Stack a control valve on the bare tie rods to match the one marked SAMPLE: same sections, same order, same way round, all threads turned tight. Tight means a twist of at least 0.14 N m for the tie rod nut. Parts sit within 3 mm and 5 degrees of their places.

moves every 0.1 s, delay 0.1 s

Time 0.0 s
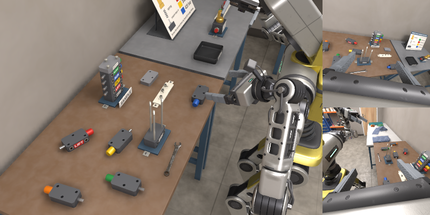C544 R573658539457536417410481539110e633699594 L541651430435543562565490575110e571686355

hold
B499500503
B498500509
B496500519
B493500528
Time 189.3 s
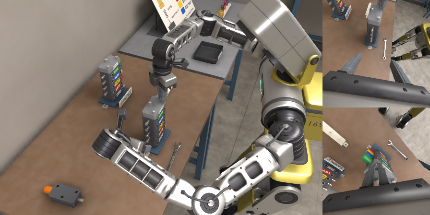C544 R499701469500600500547500412012e539655528 L480697411526575561592500461079e527684352

R501503499500557500500
R501503499500557500500
R500503499500557499500
R500503498500557499500
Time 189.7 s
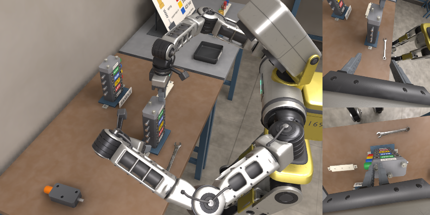C544 R499701469500600500463500407012e540652528 L480697411526575561592500461079e527684352

R500503498500558500500e502492498
R500503498500558500500
R499503498500557500500
R499503498500557500500
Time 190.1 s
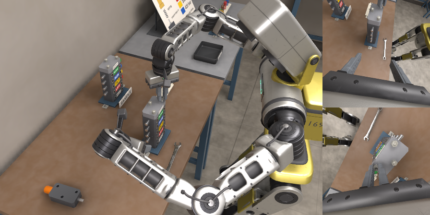C544 R499701469500600500405500469012e541648527 L480697411526575561592500461079e527684352

R499503499500557500500
R499503499500557500500e503490498
R498503499500558501500
R498503499500558501500
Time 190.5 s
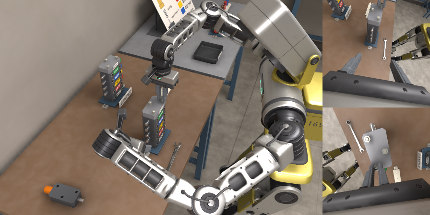C544 R499701469501600500415500553012e542645526 L480697411526575561592500461079e527684352

R498503499500557500500
R498503500500557500500
R498503500500557501500
R498503500500558501500e504488496
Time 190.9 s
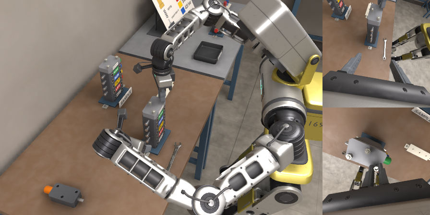C544 R499701469501600500485500599012e543641525 L480697411526575561592500461079e527684352

R499503500500558500500
R499503501500557500500
R499503501500557500500
R499503501501558500500
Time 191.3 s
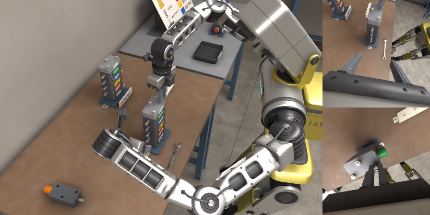C544 R499701469500600500566500575012e545636524 L480697411526575561592500461079e527684352

R499503501501558500500e506486490
R500503501500557500500
R500503501500553500500
R500503501501534500500
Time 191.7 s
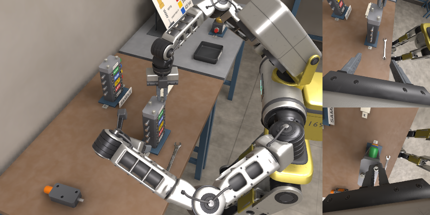C544 R499701469500600499600500498012e547631521 L480697411526575561592500461079e527684352

hold
hold
hold
R500500500500500500500
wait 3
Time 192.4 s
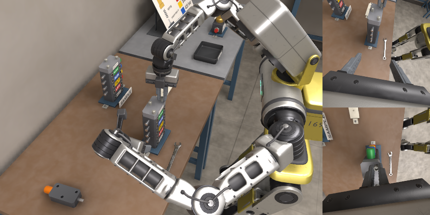C544 R499701469500600500598500479012e548629519 L479697411526575561592500461079e527684352

R500500500500500500512
hold
hold
hold
R500501500500491500500
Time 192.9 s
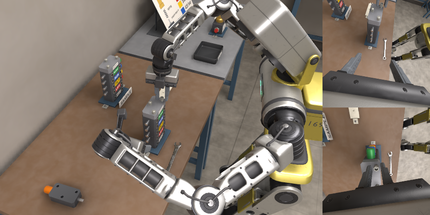C544 R499701469500600500598500478024e548629519 L479697411526575561592500461079e527684352

R499502500500468500500
R499503500500450500500
R499501500500444500500
R500500500501442500500
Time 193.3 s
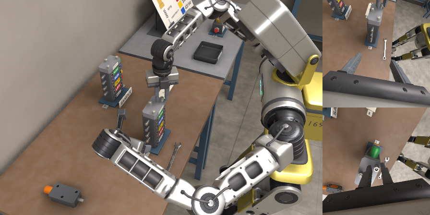C544 R499702469500600500595500532024e546632521 L479697411526575561592500461079e527684352

R500500499500442500500
R500501499500442500500
R500500500500442500500
R501500500500442500500e497508504
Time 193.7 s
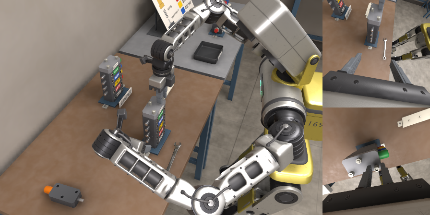C544 R499702469500600500534500594024e544638524 L479697411526575561592500461079e527684352

R500500500500443500500
R500500500500443500500
R500501500500442500500
R500501500500442500500
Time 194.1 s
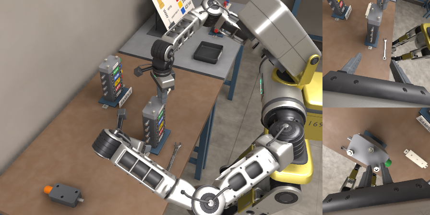C544 R499702469500600500449500586024e542642526 L479697411526575561592500461079e527684352

R500500500500442500500
R500500500500442500500e499506502
R500500500500442500500
R500500500500442500500
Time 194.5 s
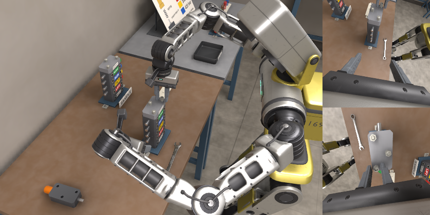C544 R499702469500600500401500514024e541646527 L479697411526575561592500461079e527684352

R500500500500443500500
R500500500500443500500
R500500500500442500500
R500500500500442499500
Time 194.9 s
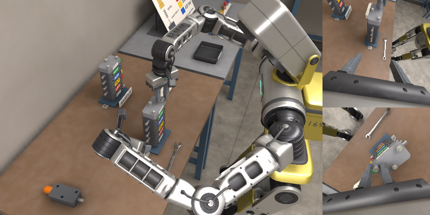C544 R499702469500600500426500433024e540650528 L479697411526575561592500461079e527684352

R500500500500442500500e498504499
R500500499500446500500
R500500500500455500500
R500501500500466500500
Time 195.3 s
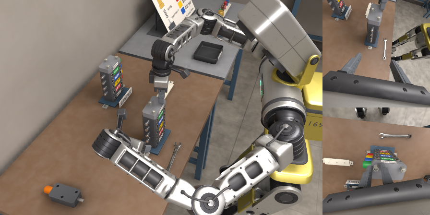C544 R499702468500600500501500400024e540653528 L480697411526575561592500461079e527684352

R500500500500479500500
R500500500500488500476
hold
R500500500500499500500
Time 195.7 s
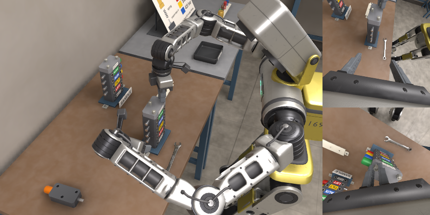C544 R499702469500600500530500405012e539654528 L480697411526575561592500461079e527684352

hold
R500500500500509500500
R500500500500532500500
R500500500500550500500
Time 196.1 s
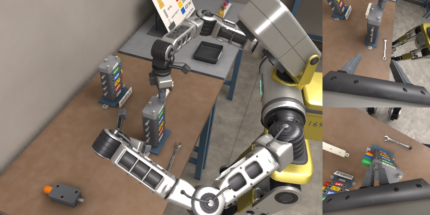C544 R499702469500600500518500402012e539654528 L479697411526575561592500461079e527684352

R500500499500555500500e502491499
R500500499500556500500
R500500499500557500500
R500500499500557500500
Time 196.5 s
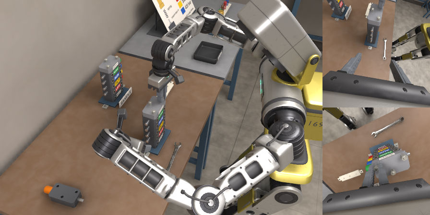C544 R499702469500600500438500422012e540651528 L480697411526575561592500461079e527684352

R500500499500557500500
R500500499500557500500
R500500499500557500500e503490498
R500500499500556500500
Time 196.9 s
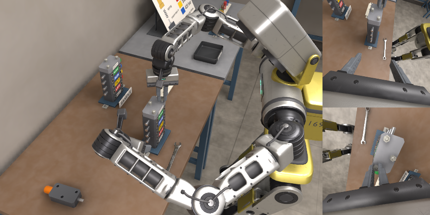C544 R499702469500600500400500497012e541649528 L480697411526575561592500461079e527684352

R500500499500556500500
R500500499500557500500
R500500499500557500500
R499500499500557500500e503488495
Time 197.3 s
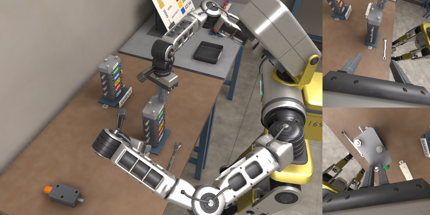C544 R499702469500600500434500575012e542645527 L480697411526575561592500461079e527684352

R499500499500557500500
R499500499500557500500
R499500499500557500500
R499500500500557500500
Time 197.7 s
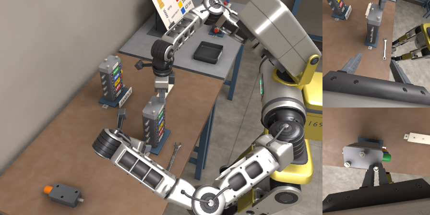C544 R499702469500600500515500599012e543640525 L480697411526575561592500461079e527684352

R499500500500556500500
R499500500500556500500
R499500500501557500500e506486492
R499500500501557500500
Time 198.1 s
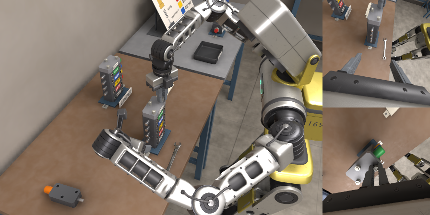C544 R499702469500600500585500553012e545636523 L480697411526575561592500461079e527684352

R500500500500557500500
R500500500500548500500
R500500500501525500500
R500500500500507500500
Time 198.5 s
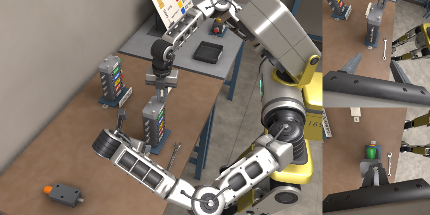C544 R499702468500600500598500480012e547630520 L479697411526575561592500461079e527684352

hold
hold
R500500500500500500512
hold
hold
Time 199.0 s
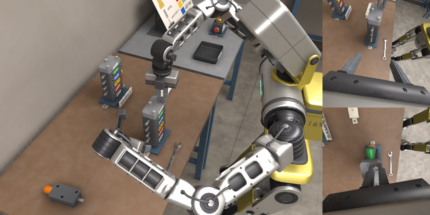C544 R499702468500600500598500478012e547630519 L479697411526575561592500461079e527684352

hold
R500500500500490500500
R500500500500468500500
R500500500500450500500
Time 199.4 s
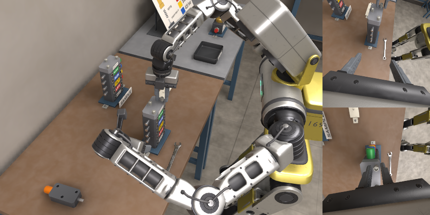C544 R499702468500600500599500484024e547630520 L479697411526575561592500461079e527684352

R500501501500443500500
R500501500500442500500
R500500500500442500500
R500500500500442500500e497508505
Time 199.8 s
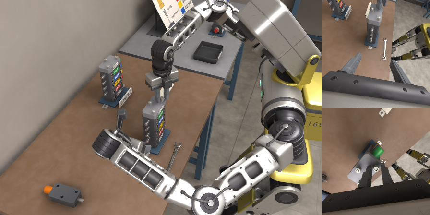C544 R499702469500600500579500562024e545636523 L479697411526575561592500461079e527684352

R500500500500443500500
R500500500500443500500
R500500500500442500500
R500500500500442500500
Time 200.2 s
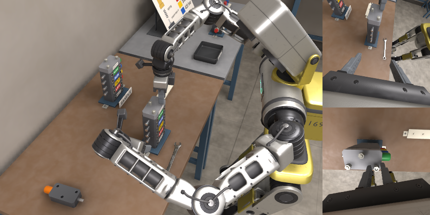C544 R499702469500600500502500600024e543640525 L480697411526575561592500461079e527684352

R500500500500442500500
R500500500499442500500
R500500500500442500500e498507502
R500500500500442500500
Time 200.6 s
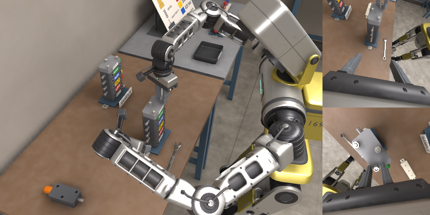C544 R499702469500600500424500565024e541645527 L479697411526575561592500461079e527684352

R500500499500442500500
R500501500500443500500
R500501500500443500500
R500500500500442500500
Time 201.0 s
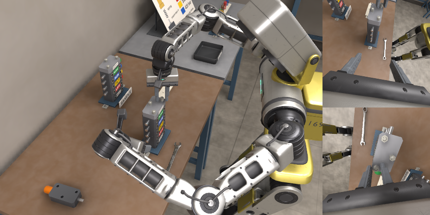C544 R499702469500600500402500482024e540649528 L479697411526575561592500461079e527684352

R500500500500442500500e499504500
R500500500500442500500
R500499500500442500500
R500500500500446500500
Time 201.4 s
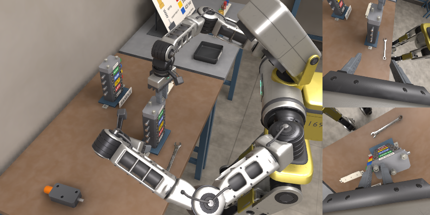C544 R499702469500600500452500412024e540652528 L479697411526575561592500461079e527684352

R500501500501456500500
R500500500501467500500
R500500499500478500500
R500500500500487500476
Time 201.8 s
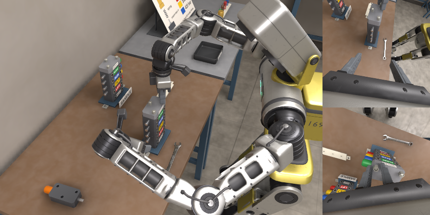C544 R499702469500600500519500402024e539654528 L479697411526575561592500461079e527684352

hold
hold
hold
R500500499500509500500
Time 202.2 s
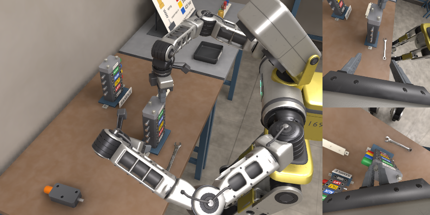C544 R499702469500600500530500405012e539655528 L479697411526575561592500461079e527684352

R500500499500531500500
R500500499499550500500e502492500
R500500499500556500500
R500500499500556500500
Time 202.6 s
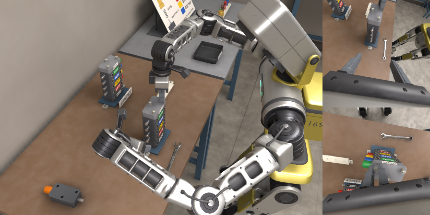C544 R499702469500600500487500401012e539653528 L479697411526575561592500461079e527684352

R500500499500557500500
R500500499500557500500
R500500499500557501500
R500500499500557501500
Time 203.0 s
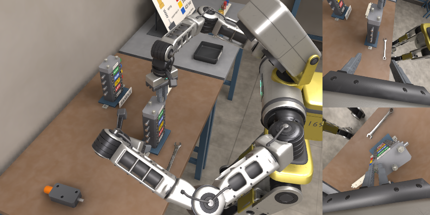C544 R499702469500600500416501446012e540650528 L480697411526575561592500461079e527684352

R500500499500556500500e503490499
R500500499500556500500
R500500499500557501500
R500500499500557500500
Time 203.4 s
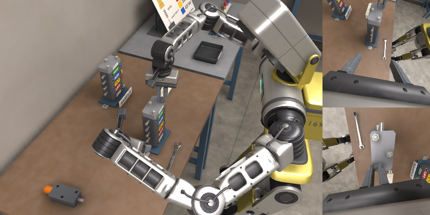C544 R499702469500600500404500529012e541647527 L480697411526575561592500461079e527684352

R500500499500557500500
R500500499500557501500e504489497
R500500499500557501500
R500500499500557500500
